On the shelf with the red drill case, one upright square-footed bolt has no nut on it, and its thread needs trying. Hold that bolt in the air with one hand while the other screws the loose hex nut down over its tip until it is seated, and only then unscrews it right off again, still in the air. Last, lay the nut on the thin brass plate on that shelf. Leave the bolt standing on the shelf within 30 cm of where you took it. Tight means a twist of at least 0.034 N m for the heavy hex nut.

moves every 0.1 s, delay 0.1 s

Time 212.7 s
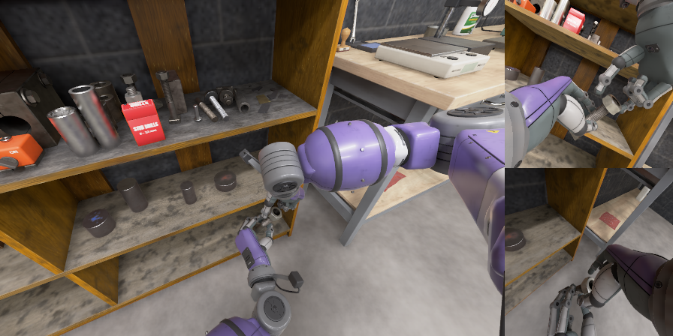C542 R513613333471596494575526561032t515514624i515579625m506544574r490540566e583547317 L507626332536533587581535453013t513474624i525446625m507445626r489456555e463602225 E464542

R500500500483556497500e476507510
R500500499483557496500
R500499500483556496500
R500500499483556497500
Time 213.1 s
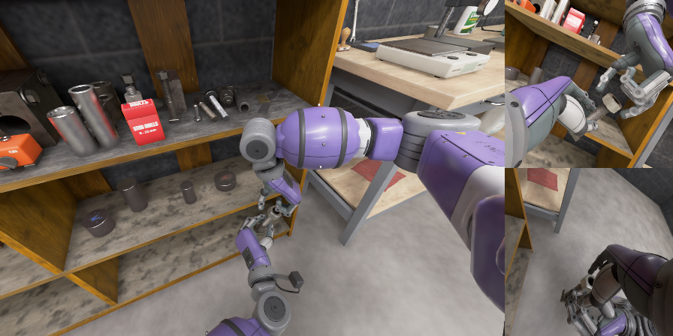C542 R513612333471596495595527483032t515514624i515579625m506544574r490540566e573550321 L507626331536533587581535453013t515474624i525446626m507445626r489456555e463602224 E464542

R500500499483555497500
R500500499483556497500 Lt507471490i495514494
R500500500483556497500e512500495
R500500500483557497500
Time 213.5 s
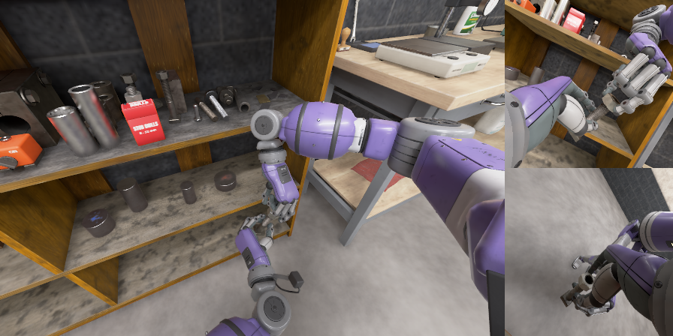C542 R513612333471596494552511415032t515514624i515579625m506544574r490540566e573553320 L507626331536533587581534453013t515474624i524446626m507446626r489456555e463602224 E464542

R500500500483555497500
R501500499483556497500 Li497516493
R501500499484555497500
R500500500483557497500
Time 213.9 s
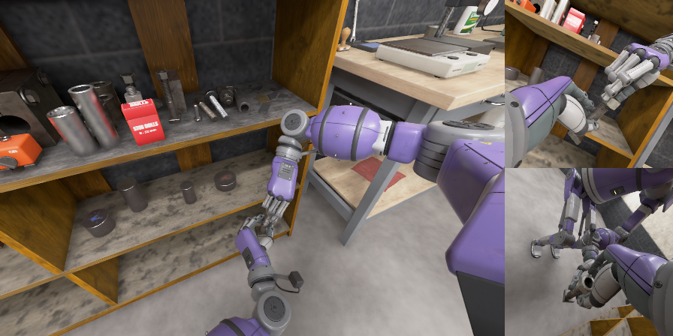C542 R513612333472596494476487404032t515514624i515579625m506544574r490540566e582552316 L507626331536533587581534453013t517474625i524445626m507447625r489456555e463602224 E464542

R500500500483556498500
R500500499484555498500
R500499499484555497500
R500500499484555497500
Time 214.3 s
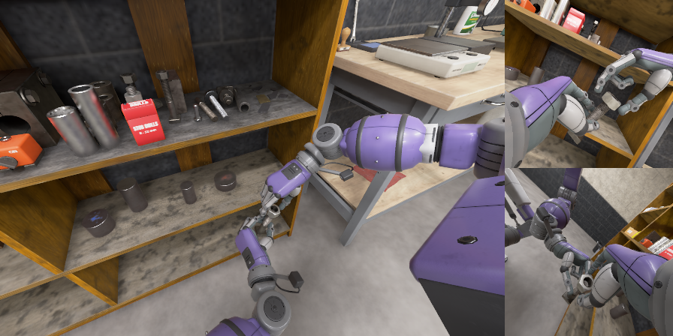C542 R513612333471596494415472456032t515514624i515579625m506544574r490540566e596545308 L507626331536533587581535453013t517474625i525446626m507447625r489456555e463602224 E464542

R501501499485552497500
R500500498489539498500 Lt504471490i496515493m498510494
R499499498495519500500
R499500498499505500500
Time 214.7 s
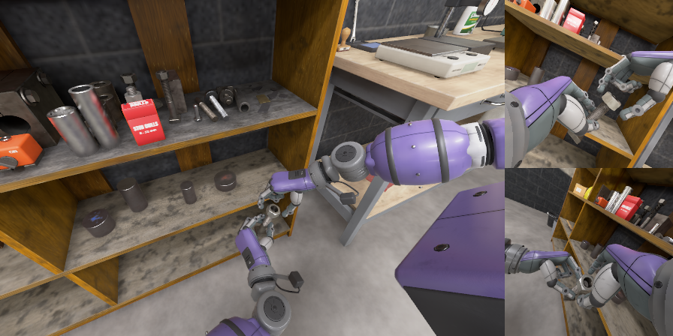C542 R513612333471596494406473520032t515514624i515579625m506544574r490540566e604535302 L507626332536533587581535453013t516474625i525446626m505447625r489456555e463602225 E464542

Lm500509496
hold
hold
hold
